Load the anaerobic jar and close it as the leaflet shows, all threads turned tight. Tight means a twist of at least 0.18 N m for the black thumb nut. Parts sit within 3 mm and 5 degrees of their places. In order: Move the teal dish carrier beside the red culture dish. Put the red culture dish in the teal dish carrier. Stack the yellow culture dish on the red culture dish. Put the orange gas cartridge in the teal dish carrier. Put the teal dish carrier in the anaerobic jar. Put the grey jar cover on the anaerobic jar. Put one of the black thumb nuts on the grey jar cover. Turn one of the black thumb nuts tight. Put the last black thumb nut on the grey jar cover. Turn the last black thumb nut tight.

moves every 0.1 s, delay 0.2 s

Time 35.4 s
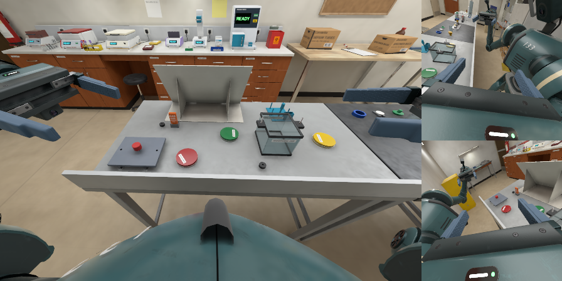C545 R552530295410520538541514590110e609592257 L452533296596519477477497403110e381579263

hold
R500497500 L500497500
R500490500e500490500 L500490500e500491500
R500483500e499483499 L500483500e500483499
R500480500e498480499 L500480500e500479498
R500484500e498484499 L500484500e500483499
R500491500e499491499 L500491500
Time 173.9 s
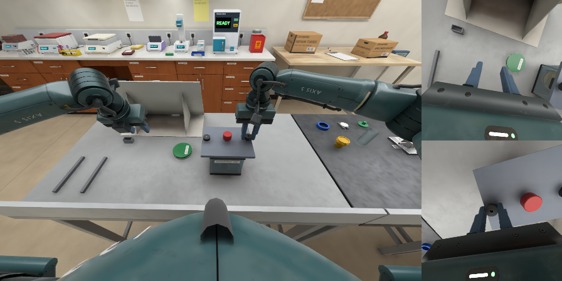C545 R533593341500600499400501502025e595537300 L437584342498590543600500505040e376541276

R500503500
R500503500
R500505500
R500506500
R500500500
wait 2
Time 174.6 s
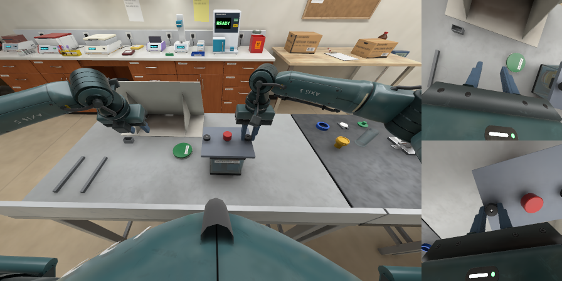C545 R533594342501600499400501502025e595538301 L437584342498590543600500505040e376541277

hold
hold
hold
R500500500500523500490
R500500500500546500500
R500500500500555500500
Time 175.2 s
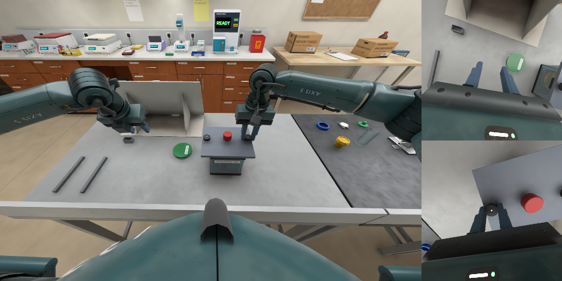C545 R533594341501600499400501505025e595538300 L437584342498590543600500505040e376541276

R500500500500555500500
R499500501500556500500
R499500501500556500500
R499500501499556500500e498496501
R499500501499556500500
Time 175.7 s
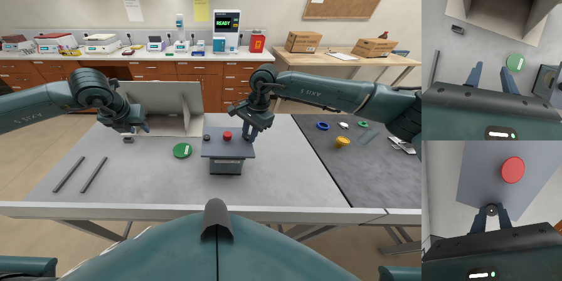C545 R533594341501600499443501582025e596538300 L437584342497590543600500505040e376541276

R498500501500556500500
R498500501500555500500
R498500502500555500500
R498500502500556500500
R498500501500556500500
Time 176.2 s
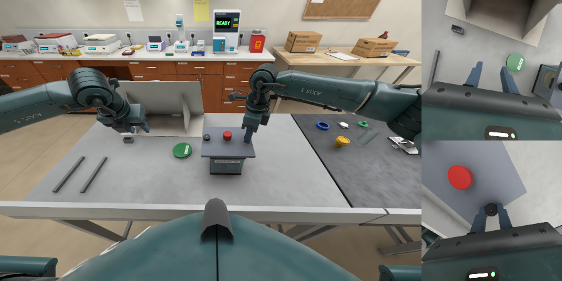C545 R533594341501600499541500591025e595537300 L437584342497590543600500505040e376541276

R498501501500556500500
R498501501500556500500
R499501502500556500500e498495501
R499501502499556500500
R500501502500556500500
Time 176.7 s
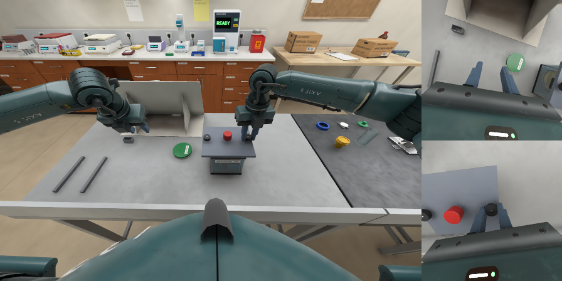C545 R533594341501600499599499513025e595537300 L437584342497590543600500505040e376541276

R500501501500556500500
R500501501500556499500
R500501501499556499500
R501501501499556500500
R501501501499556500500
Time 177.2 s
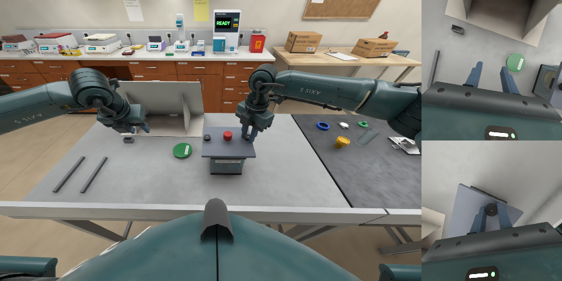C545 R533594341501600499562499422025e595536300 L437584342498590543600500505040e376541276

R501501500499552499500
R501501500499534499500
hold
R501501499500502500500
hold
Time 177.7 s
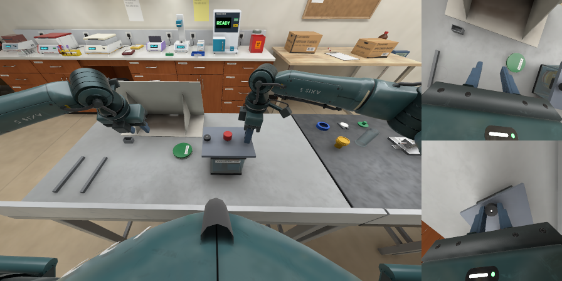C545 R533594342501600499477499403025e595536300 L437584342498590543600500505040e376541276

hold
R500500500500500500500
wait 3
R501500499500500500510
R501501499499497500509
R501501499499479500500
R500500500500459500500
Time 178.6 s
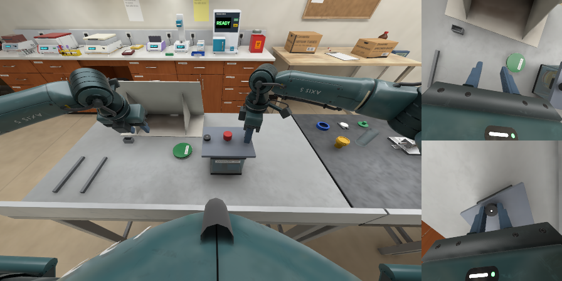C545 R533594342500600499476499403025e595536300 L437584341498590543600500505040e376541276

R500499500501449500500
R500499500501446500500
R500500500501446500500
R500500501500447500500
R500500500500446500500
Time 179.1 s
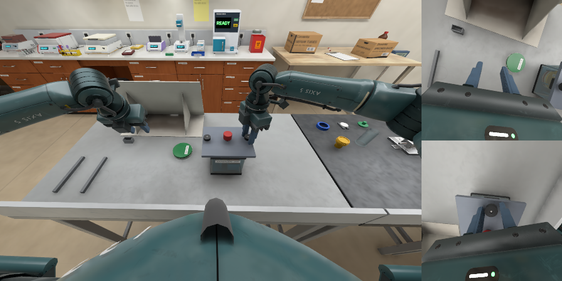C545 R533594341501600499544498410034e595537300 L437584342498590543600500505040e376541276

R500500500500446501500
R500500500500447501500e500499500
R500500500500446500500
R500500500501446500500
R500501500501447500500
